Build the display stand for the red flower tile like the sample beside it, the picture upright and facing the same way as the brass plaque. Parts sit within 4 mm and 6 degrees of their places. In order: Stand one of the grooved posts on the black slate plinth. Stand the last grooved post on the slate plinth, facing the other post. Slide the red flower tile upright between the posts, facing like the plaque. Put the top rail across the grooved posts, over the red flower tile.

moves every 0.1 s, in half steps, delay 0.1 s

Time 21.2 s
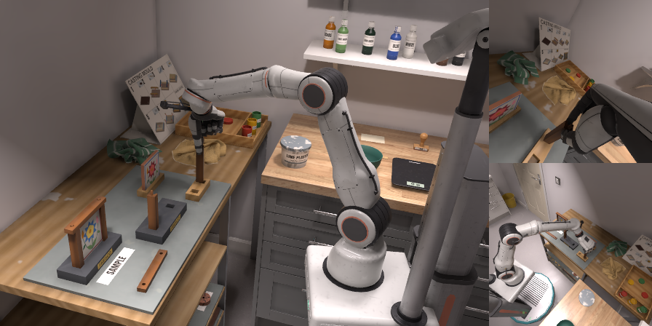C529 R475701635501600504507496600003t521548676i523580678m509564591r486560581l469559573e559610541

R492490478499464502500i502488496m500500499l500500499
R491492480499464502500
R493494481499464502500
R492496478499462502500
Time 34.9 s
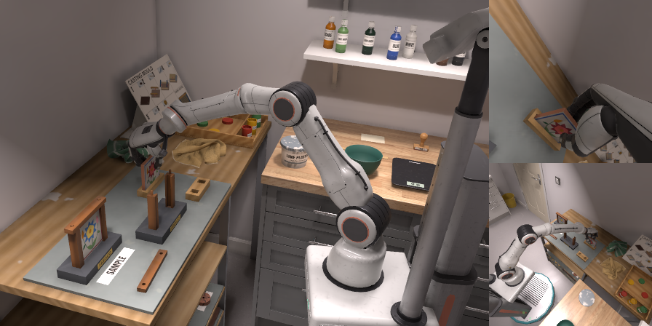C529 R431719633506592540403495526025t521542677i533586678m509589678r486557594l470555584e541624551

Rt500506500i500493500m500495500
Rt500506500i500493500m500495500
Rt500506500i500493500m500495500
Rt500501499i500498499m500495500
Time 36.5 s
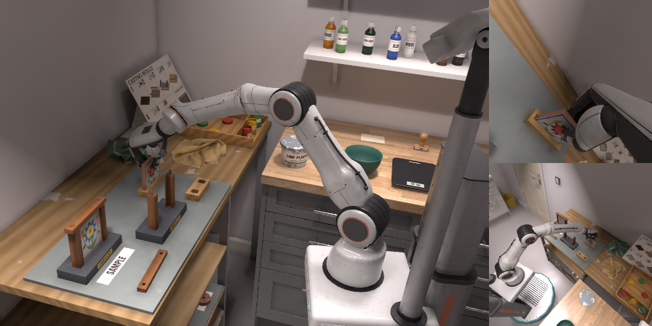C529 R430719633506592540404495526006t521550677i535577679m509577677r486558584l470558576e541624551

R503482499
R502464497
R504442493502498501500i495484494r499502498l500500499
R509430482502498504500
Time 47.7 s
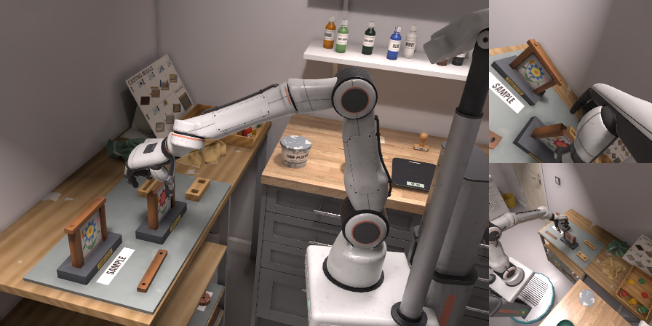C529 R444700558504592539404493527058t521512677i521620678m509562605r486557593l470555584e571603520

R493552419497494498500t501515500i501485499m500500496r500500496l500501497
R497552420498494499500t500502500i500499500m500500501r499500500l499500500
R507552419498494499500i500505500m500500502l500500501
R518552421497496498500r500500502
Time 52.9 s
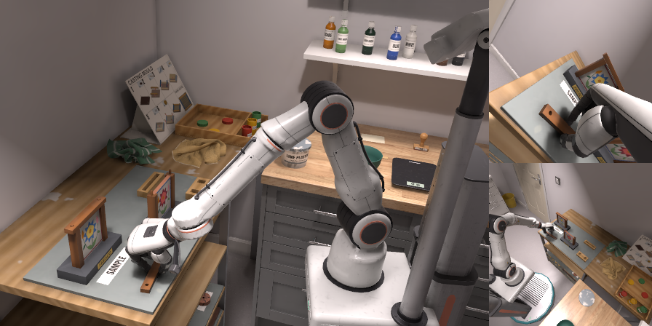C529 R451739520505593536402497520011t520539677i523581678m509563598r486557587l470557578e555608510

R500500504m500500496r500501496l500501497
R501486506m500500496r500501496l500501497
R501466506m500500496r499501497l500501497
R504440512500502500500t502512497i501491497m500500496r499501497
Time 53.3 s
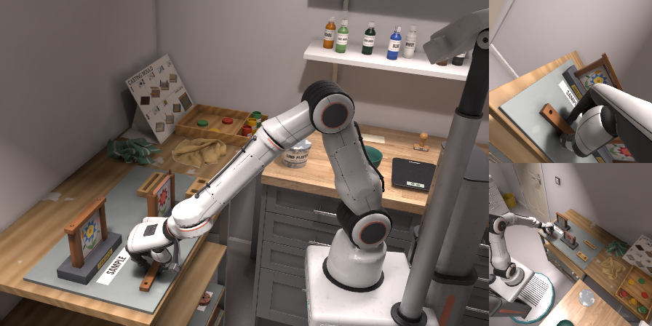C529 R450738521505593536402497520011t520540677i523582678m509563593r486558582l470558574e556608511

R508420522500504500500t502509498i501494498m500501497r499502498l500501499
R512416536500504500500t502510498i501493498m500501499
R516418553500504500500t501511498i501491497r500502500
R520428568500504500500t501512497i502489496m500500499r500501500
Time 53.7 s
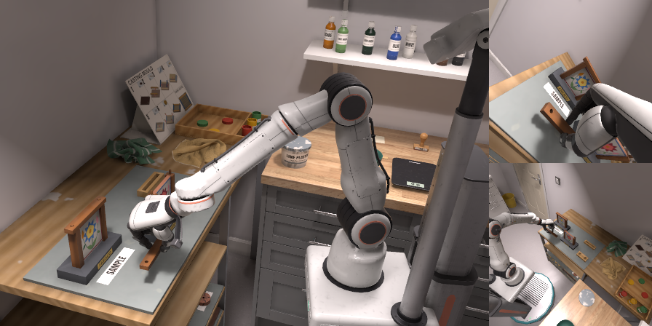C529 R452721526505593536402497522012t521540677i522583679m509564590r486560580l469559573e566604514

R523436575500504500500t501513497i502488496r500501499
R525446580501504498500t501514497i502487496l500500499
R523452586501504498500t501515497i502486496
R518456586500506500500t502515496
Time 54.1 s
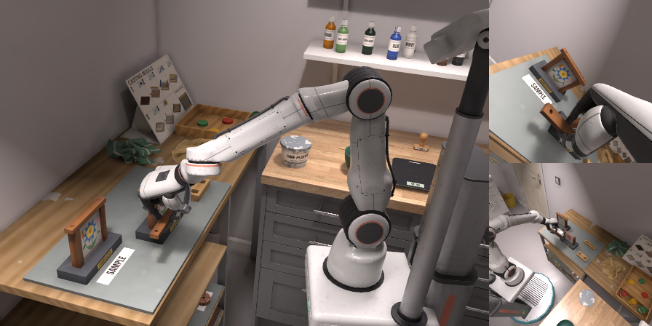C529 R457708543506593536403497524011t520541677i522583678m509564589r486561579l469559572e578601517

R515454588500506500500
R506452590501504498500
R494454587501504498500
R473458583503504499500
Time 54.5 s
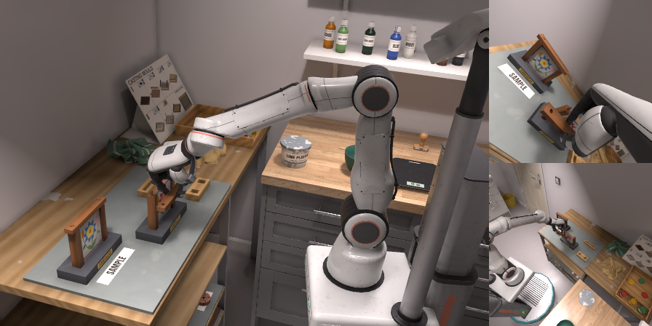C529 R459699562507593535404497528011t520541677i522583679m509564589r486561579l468559572e583600519

R457466570502504501500
R451478557502504501500
R455490545
R473508523
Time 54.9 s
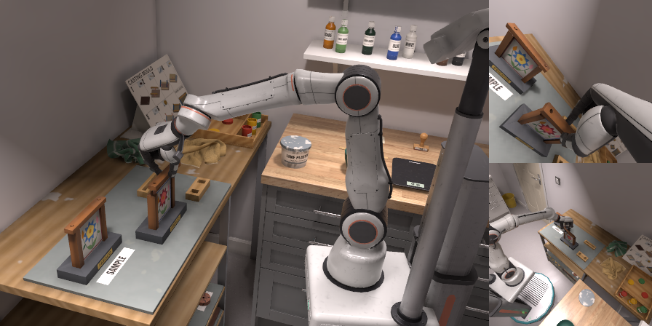C529 R450693576509594534405498530011t520541677i522583679m509564589r486561579l468559572e575602522

R489516510
R499512502502500501500
R501504498t501510498i502489497
Rt501506499i501493498l501500501
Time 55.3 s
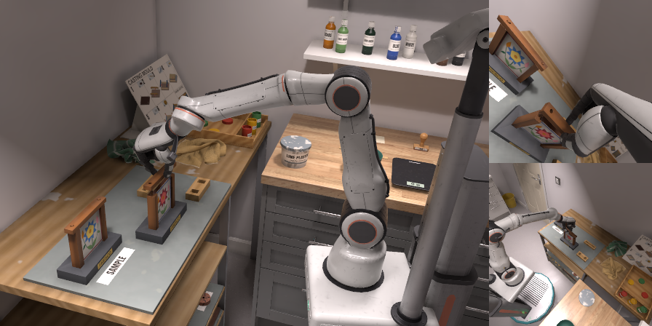C529 R447695579509593535405498530011t520541677i522583679m509564589r486561579l468559572e570603524

Ri501492498m500500502r500500501
Rr500500502l501499502
Rt501508498m500499502r500499502
hold
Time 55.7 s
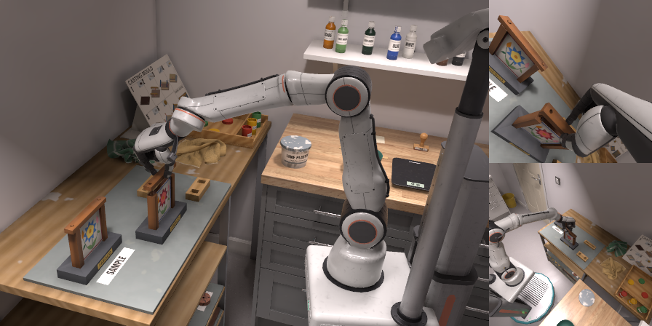C529 R447695579509593535405497530012t520540677i523583679m510564591r486561581l469559574e570603524

hold
R504502500502496504500
R507504500504494505500
R507504500
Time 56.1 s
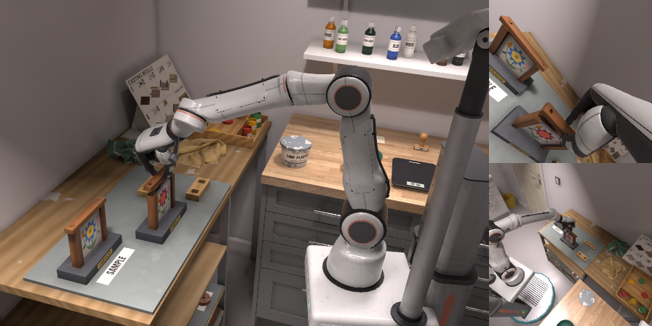C529 R448696579507593536404496529011t520541677i523583679m510563591r486560582l469558574e570603524

R503504499
R501508498
R501510498
R503510499
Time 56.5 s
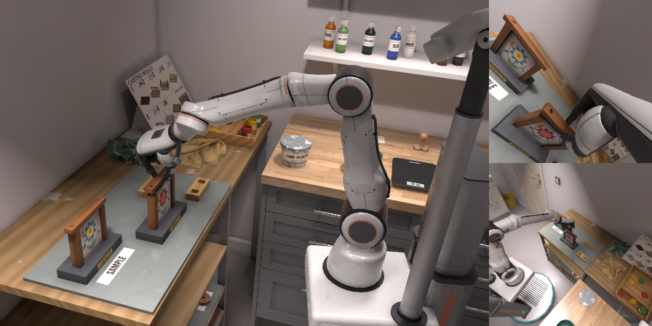C529 R448697579506593537404495528011t520541677i523583679m510563591r486560582l469558574e571603524

R502510501
R502512501
R503512499
R503510499
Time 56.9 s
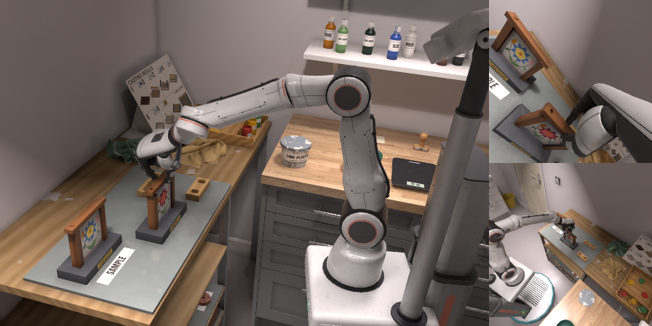C529 R448700579506593537404495528011t520541677i523583679m510563591r486560582l469558574e570603524

R503506499
hold
R503502499t500508499i501491497m500500501
Rt500509498i501490496m500501500
Rt501511498i502489496m500501499r499501499l501501499
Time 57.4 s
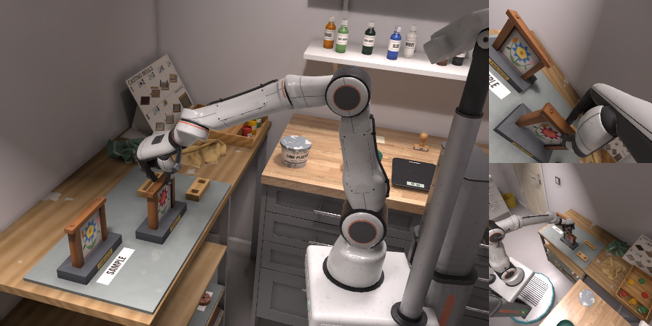C529 R448701578506593537404495528011t520540677i522583678m510563592r486560582l469558574e570603524

Rt501509498i501491497r500501499l500500499
R502500501t500503500i500497500m500499500
R502498501t500499500i500501500m500499501r500499501l500499501
R502496501t500498500i500501500
R502494501t500498500i500502500
Rt500498500i499502500
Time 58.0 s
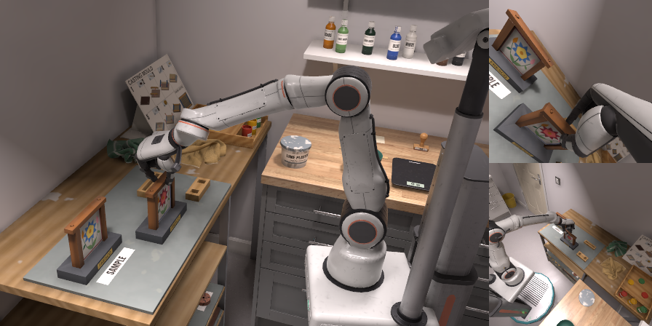C529 R448701579506593537404495528014t520539677i522584679m510563592r486560582l468558574e570603524

Rt501496500i499507500m500499502r500500502l501500501
Rt501492499i499513499m499501505r500498506l501498505
Rt501488499i499517499m499500506r500498506l501499505
R503496499t501485500i500517500m499501506r500499506l500500504
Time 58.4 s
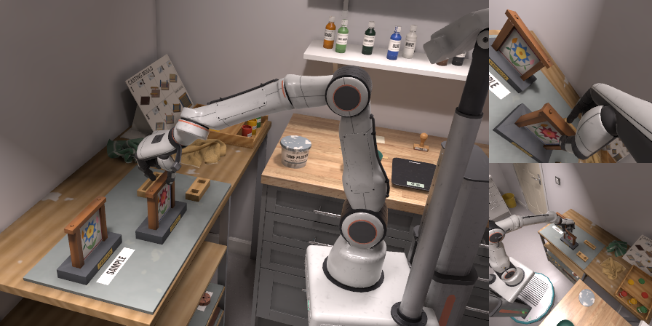C529 R448701579506593537404495528022t520534677i522592678m509563595r486559585l469557576e570603524

R503482499t501487500i500514500m500500503r500499506l500501504
R507466497t500494500m500500503r500500503l501500502
R526454493t500500499m500499505r500500503l501500502
R549452486t500502500m500499505l501499502
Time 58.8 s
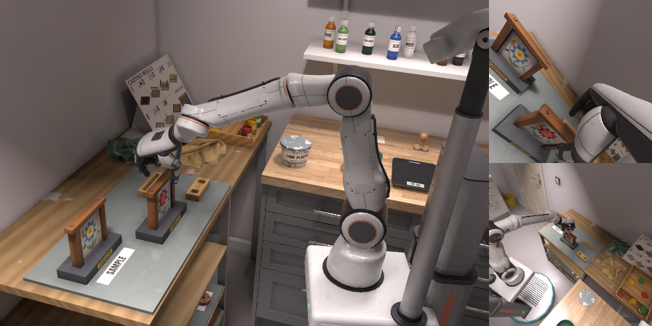C529 R448697578506593537404495528047t521518677i521611678m509563600r486557592l469557582e572603524

R574450481
R587454475
R590462475l500499501
R585470476
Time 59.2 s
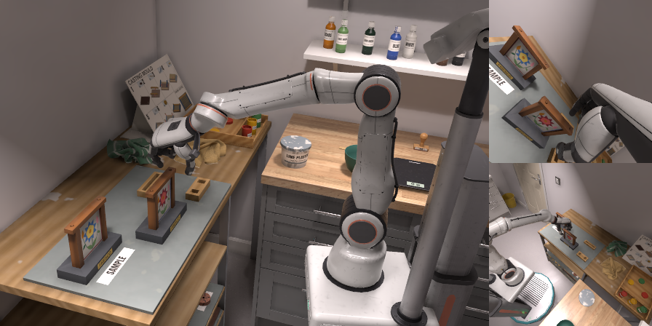C529 R462687575505593537404494528045t521520677i521612678m509562605r486557594l470556584e588600519

R564486482499500497500
R543500489
R520506494
hold
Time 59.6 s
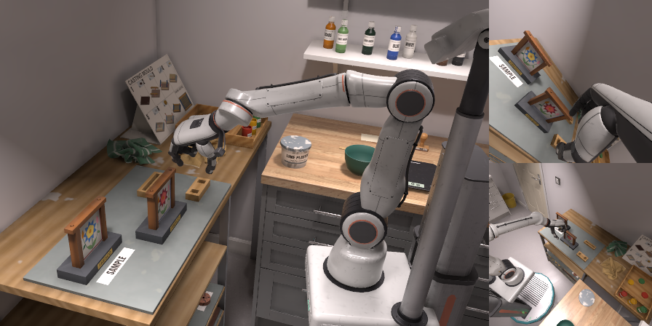C529 R476684570504593538404494527045t521520677i521612678m509562605r486557594l469555585e603601515

R500500500
hold
hold
hold
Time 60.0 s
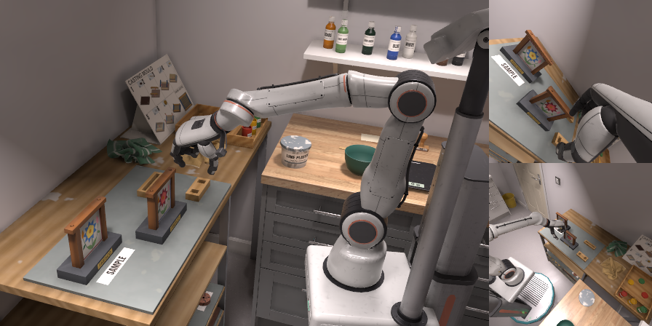C529 R477684570505593537404495527045t521520677i521612678m509562605r486557594l469555585e603601515

hold
hold
hold
hold
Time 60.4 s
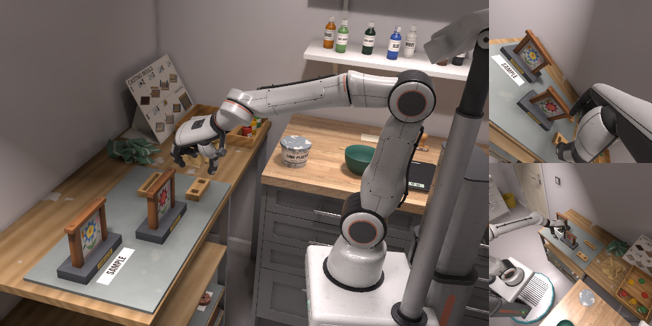C529 R477684570506593537404495527045t521520677i521612678m509562605r486557594l469555585e603601515

hold
hold
hold
hold
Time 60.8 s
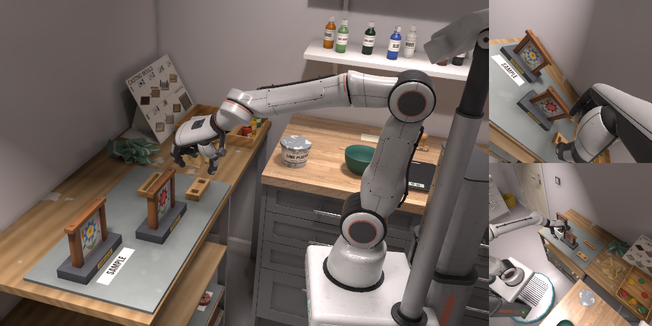C529 R477684570506593537404495528045t521520677i521612678m509562605r486557594l469555585e603601515

done
